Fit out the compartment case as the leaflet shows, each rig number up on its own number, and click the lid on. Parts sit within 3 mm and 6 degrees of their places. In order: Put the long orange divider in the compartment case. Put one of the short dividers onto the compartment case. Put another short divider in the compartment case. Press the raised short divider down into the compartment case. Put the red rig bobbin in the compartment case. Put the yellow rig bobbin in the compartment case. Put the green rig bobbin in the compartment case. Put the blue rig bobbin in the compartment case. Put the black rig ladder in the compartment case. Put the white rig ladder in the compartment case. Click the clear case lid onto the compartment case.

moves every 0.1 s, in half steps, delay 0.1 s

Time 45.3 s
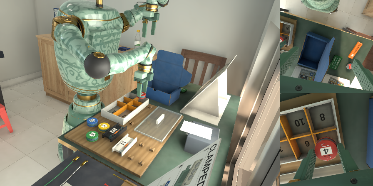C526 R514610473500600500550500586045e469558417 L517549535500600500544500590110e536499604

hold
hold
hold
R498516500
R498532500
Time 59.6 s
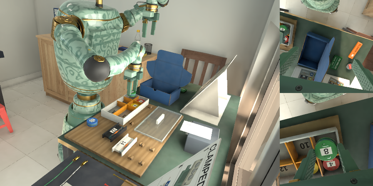C526 R501615481499600500550500586045e467563417 L517549535500600500544500590110e536499604

R500514500
R500504500500500500500
hold
hold
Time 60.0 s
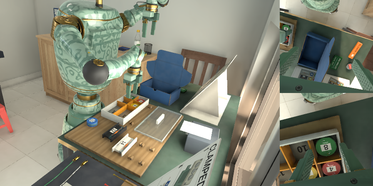C526 R501617480500600500550500587055e466564417 L517549535500600500544500590110e536499604

R498500500
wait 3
R495480495
R488462484
R471464456e462476463
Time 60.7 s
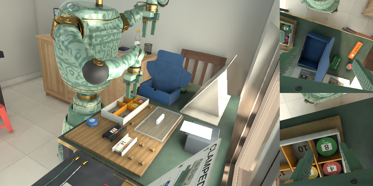C526 R500615480500600500550500586055e465561415 L517549535500600500544500590110e536499604

R452476430e426484447
R444488418e404488444
R440496416e391490450
R440500414e384490458
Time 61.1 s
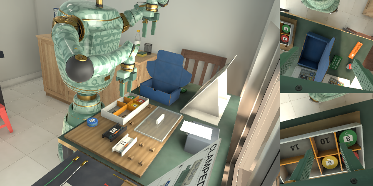C526 R490610464501600500550499586055e445558404 L517549535500600500544500590110e536499604

R442500412500498502503
R442500414
R440500414
R440500414
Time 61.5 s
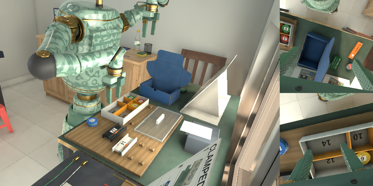C526 R477610445500600501549499587058e418553399 L517549535500600500544500590110e536500604

R442500414
R449500423
R457500438
R469500456498500500500
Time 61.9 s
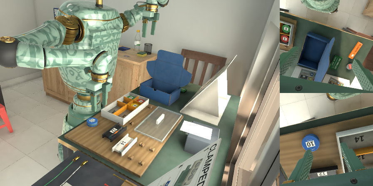C526 R465610428500600500549500587058e397545401 L517549535500600500544500590110e536500604

R481500472
R490500485
hold
hold
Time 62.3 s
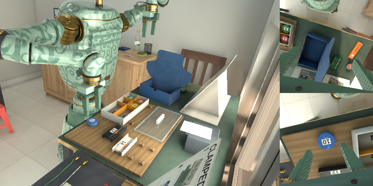C526 R461610422500600500549500587058e393543402 L517549535500600500544500590110e536500604

R500498502
R500500502
R502516502
R502532502
R502542502
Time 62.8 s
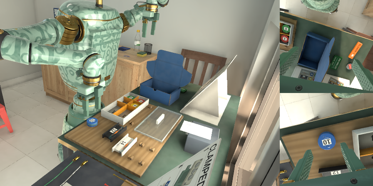C526 R461613423500600500549500587058e394544402 L517549535500600500544500590110e536500604

R502544502
R500536502
R500524502
hold
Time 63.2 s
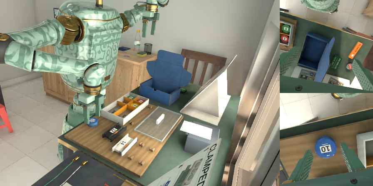C526 R462621423500600500549501587058e396547402 L517549535500600500544500590110e536500604

R498502500502500498460
R498500500502500498460
R498500498500500500460
R500500500500500500490
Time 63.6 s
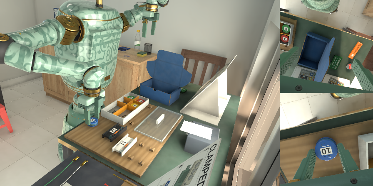C526 R462622423500600500549500587045e396546402 L517549535500600500544500590110e536499604

R500500500500500500490
R500500500500500500490
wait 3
R498478500
R501454504
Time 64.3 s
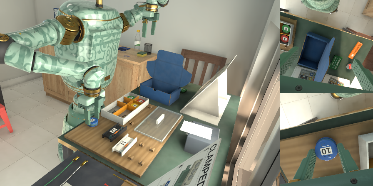C526 R462621423500600500549500587045e395546402 L517549535500600500544500590110e536500604

R517444526
R536448553
R552468571
R558488584
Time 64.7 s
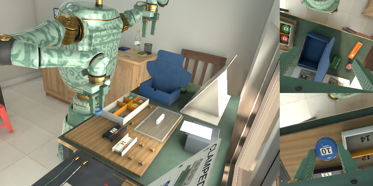C526 R469610433500600500549500587045e405549400 L517549535500600500544500590110e536499604

R560496588e622538495
R560498588500500500500
R560498586
R558498586
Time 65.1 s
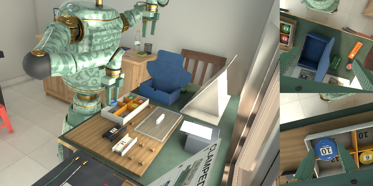C526 R482610452500600500550500587045e432557400 L517549535500600501544499590110e536499604

R553498577
R545500564
R531500546
R518498530
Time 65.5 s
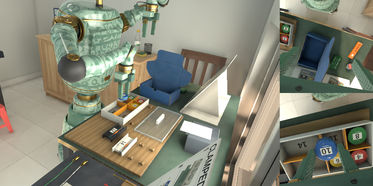C526 R492610466500600500549500587045e452558406 L517549535500600501544500590110e536499604

R508498515
hold
hold
hold
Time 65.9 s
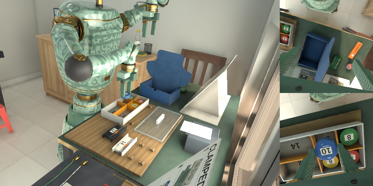C526 R494610468500600501550499587045e454559407 L517549535500600500544500590110e536500604

hold
R498518500500502500500
R498534498e489532505
R500536498
R500528500500500498510
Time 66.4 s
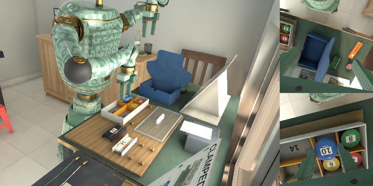C526 R494615468500600501550500586045e452564408 L517549535500600500544500590110e536500604

R498514502
R498504500
R500500500
hold
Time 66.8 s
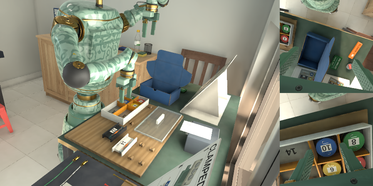C526 R493618468500600501550499587055e452565408 L517549535500600500544500590110e536500604

hold
R499480494
R498462482500500500509
R494462451
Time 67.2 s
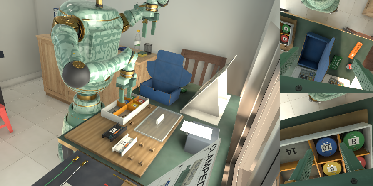C526 R494615466501600501550499586055e451562407 L517549535500600500544500590110e536500604

R490472418500502502511
R488484402
R490494398498502500509
R490500398498502500500
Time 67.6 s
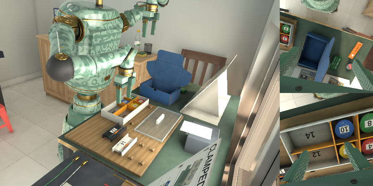C526 R491610448500600501551499586082e435557400 L517549535500600500544500590110e536500604

R488500398500502500509
R488500398500502500500
R488500400498502500507
R491500410498502500500
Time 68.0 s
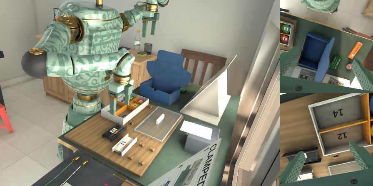C526 R489610426500600501552499585098e420553399 L517549535500600500544500590110e536500604

R493498425498502500500
R494498447
R496500467
R498500484
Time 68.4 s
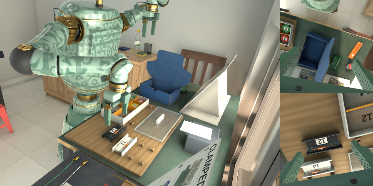C526 R487610411500600500553500585098e416552398 L517549535500600500544500590110e536500604

R499498496498502500503
hold
R500500500500500500500
R500500500
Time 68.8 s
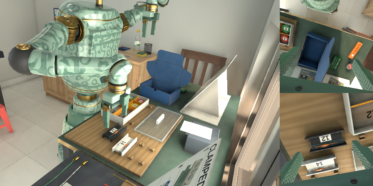C526 R487610409500600500554500584101e416552398 L517549535500600500544500590110e536500604

hold
hold
R500518502
R500538500
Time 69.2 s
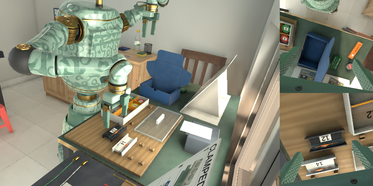C526 R487612410500600500553500585101e416553399 L517549535500600500544500590110e536499604

R500548500
R500552500500498500500
R500542502
R500528502
